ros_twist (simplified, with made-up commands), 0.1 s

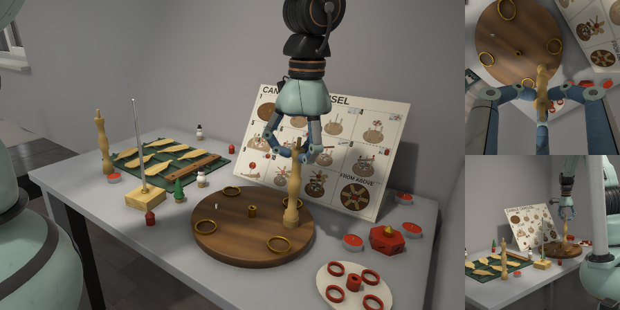R 378 -299 173, 0 0 -100, 32 -95 0, 21, tips 0 -19 131, 16 8 132, -16 9 132. Base. Camera -108 -474 399, 76 51 -40, 55 -83 1

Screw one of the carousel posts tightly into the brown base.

twist: {linear: {x: 0.001, y: -0.004, z: -0.001}, angular: {x: 0.00, y: 0.03, z: -1.92}}
gripper: {position: 0.006}
thumb: {thumb_x: 0.000, thumb_y: 0.000, thumb_z: 0.000}
index: {index_x: 0.000, index_y: 0.000, index_z: 0.000}
middle: {middle_x: 0.000, middle_y: 0.000, middle_z: 0.000}
cmd_vel: {linear: {x: 0.000, y: 0.000}, angular: {z: 0.00}}
